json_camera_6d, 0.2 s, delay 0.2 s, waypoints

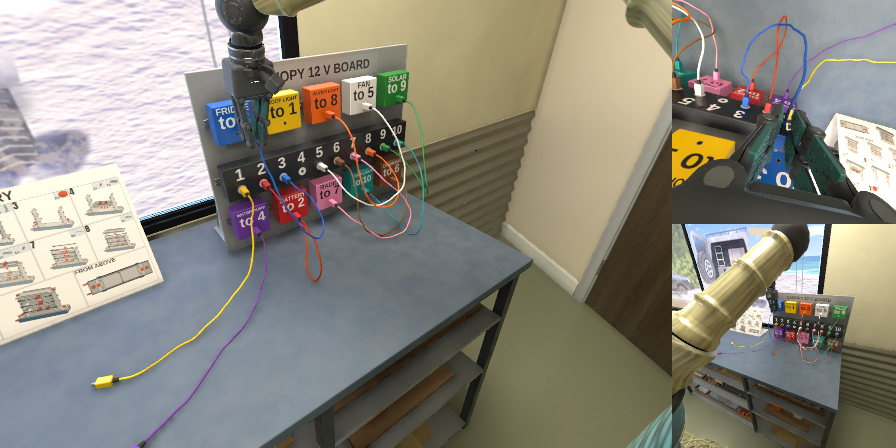R -171 -186 733, -8 74 66, -83 32 -46, 14. Camera 1439, -3 -84 -55
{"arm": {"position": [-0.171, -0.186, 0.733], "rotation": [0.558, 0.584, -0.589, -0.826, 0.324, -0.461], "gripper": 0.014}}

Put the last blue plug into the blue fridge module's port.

{"arm": {"position": [-0.193, -0.189, 0.747], "rotation": [0.558, 0.584, -0.589, -0.826, 0.324, -0.461], "gripper": 0.000}}
